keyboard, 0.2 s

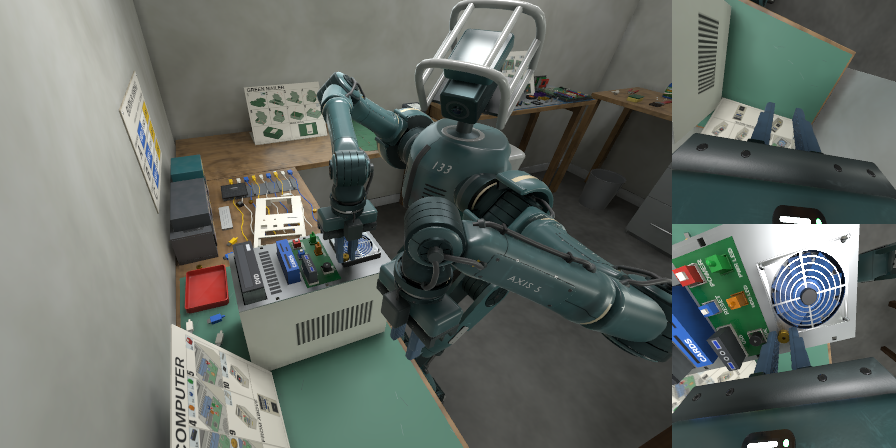R 30 486 529, 1 100 0, 95 0 32, 16. L 112 433 285, 0 100 0, 49 0 -87, 27. Base. Camera 759, 1 60 80, 100 -2 0

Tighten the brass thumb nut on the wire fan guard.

R> a1 q6 x6
